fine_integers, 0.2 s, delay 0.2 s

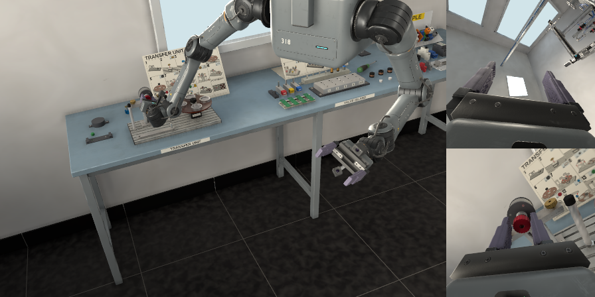R 148 -813 996, -51 -86 0, -77 45 -45, 39. L 423 290 1199, 96 -6 28, 18 90 -40, 94. Base. Camera 1270 688 1871, -61 -57 -55, -64 77 -9
14753,-81274,99637,4743,-16277,11627,3864,42259,28971,119873,-2366,12803,-4274,9400,0,0,0

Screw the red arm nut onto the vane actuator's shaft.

14724,-81160,99537,-2719,-18845,17726,3864,42269,28999,119888,-2364,12803,-4273,9400,0,-17,0
